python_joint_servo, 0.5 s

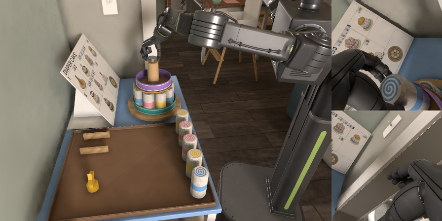R joints 138 71 -111 130 -108 72 -118, 476 -251 1174, 26 0 -97, 97 0 26, 81, tips 13 -10 103, 18 89 104, 3 89 105, -11 90 102, -24 88 86. L joints 104 17 -107 84 72 -60 63, 613 -1 1017, 0 3 -100, -98 21 1, 41, tips 13 -10 105, 20 -65 105, 6 -63 105, -8 -36 47, -18 -35 43. Torso joints 715. Base. Camera 331 941 1447, 19 -79 -59, -97 -23 0
right.servo_j([2.412, 1.238, -1.943, 2.265, -1.877, 1.256, -2.059])
right.gripper.move(0.081)
right.move_thumb(0.013, -0.010, 0.103)
right.move_index(0.018, 0.089, 0.104)
right.move_middle(0.003, 0.089, 0.105)
right.move_ring(-0.011, 0.090, 0.102)
right.move_little(-0.024, 0.088, 0.086)
left.servo_j([1.822, 0.293, -1.863, 1.461, 1.249, -1.051, 1.097])
left.gripper.move(0.041)
left.move_thumb(0.013, -0.010, 0.105)
left.move_index(0.020, -0.065, 0.105)
left.move_middle(0.006, -0.063, 0.105)
left.move_ring(-0.008, -0.036, 0.047)
left.move_little(-0.018, -0.035, 0.043)
torso.move(0.715)
base.move(0.000, 0.000, 0.000)

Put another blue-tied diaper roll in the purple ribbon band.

left.servo_j([1.822, 0.293, -1.862, 1.462, 1.249, -1.052, 1.097])
left.gripper.move(0.046)
left.move_thumb(0.013, -0.007, 0.105)
left.move_index(0.020, -0.068, 0.105)
left.move_middle(0.006, -0.066, 0.105)
